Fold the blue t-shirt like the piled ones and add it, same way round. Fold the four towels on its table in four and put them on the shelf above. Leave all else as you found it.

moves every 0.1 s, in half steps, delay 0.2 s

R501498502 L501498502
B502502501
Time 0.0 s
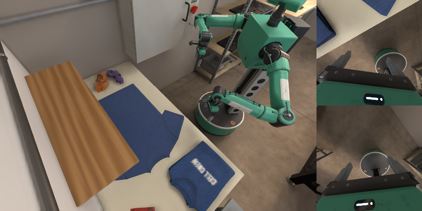C554 R592694513500600500499500600110e603653604 L598715395501600500498500600110e685670363

B507507505
B514514511
B521521517
L500502497 B528527521
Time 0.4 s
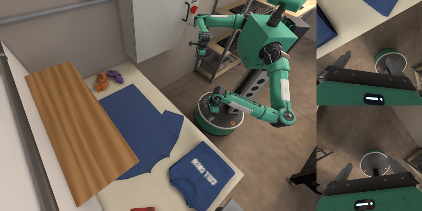C554 R590693509500600499497501600110e598653599 L598715390501600500497500600110e685670360

B533533525
B539538530
B543543533
B545546535
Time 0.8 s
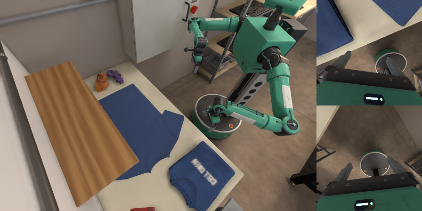C554 R577694485500600500490500599110e579653576 L594715368501600500489500599110e683670344

B547548537
B548549539
B548549538
R504498505 L502496503 B548549537
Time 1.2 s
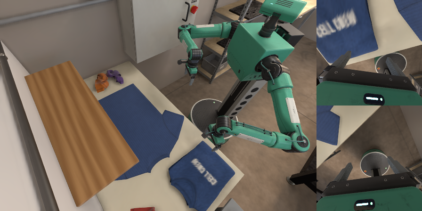C554 R562694448500600500479500598110e555653540 L592715334501600500479500598110e684670320

B546546536
B542543533
B539539530
B534534526
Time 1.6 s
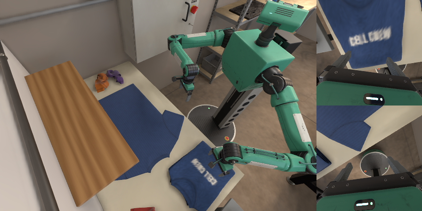C554 R552694411500600500469500595110e535653502 L594715300501600501468500595110e686670297

B529528522
B522522517
B515515512
B508508507
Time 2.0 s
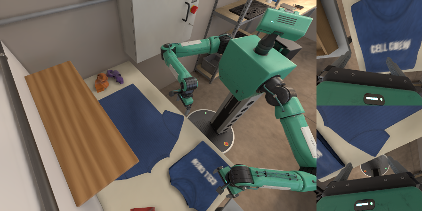C554 R547694387500600500463500593110e524653477 L597715280501600501462500593110e689669282

hold
hold
hold
hold
